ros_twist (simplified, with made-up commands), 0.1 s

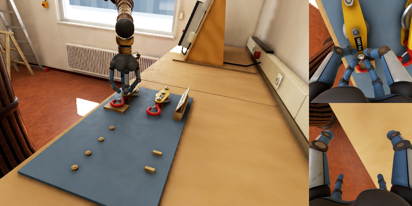R 353 -670 1252, 1 -1 -100, 17 -99 1, 195, tips 0 -110 179, 109 0 179, 0 109 179, -109 0 179. L 531 218 1031, 0 0 -100, 91 41 0, 34, tips 0 27 179, 27 0 179, 0 -27 179, -27 0 179. Base. Camera 771 -603 1416, -9 88 -47, 99 15 8

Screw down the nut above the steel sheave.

right_twist: {linear: {x: 0.000, y: 0.000, z: 0.000}, angular: {x: 0.00, y: 0.00, z: 0.00}}
right_gripper: {position: 0.195}
right_thumb: {thumb_x: 0.000, thumb_y: 0.000, thumb_z: 0.000}
right_index: {index_x: 0.000, index_y: 0.000, index_z: 0.000}
right_middle: {middle_x: 0.000, middle_y: 0.000, middle_z: 0.000}
right_ring: {ring_x: 0.000, ring_y: 0.000, ring_z: 0.000}
left_twist: {linear: {x: -0.003, y: -0.002, z: 0.056}, angular: {x: 0.00, y: 0.00, z: 0.00}}
left_gripper: {position: 0.034}
left_thumb: {thumb_x: 0.000, thumb_y: 0.000, thumb_z: 0.000}
left_index: {index_x: 0.000, index_y: 0.000, index_z: 0.000}
left_middle: {middle_x: 0.000, middle_y: 0.000, middle_z: 0.000}
left_ring: {ring_x: 0.000, ring_y: 0.000, ring_z: 0.000}
cmd_vel: {linear: {x: 0.000, y: 0.000}, angular: {z: 0.00}}
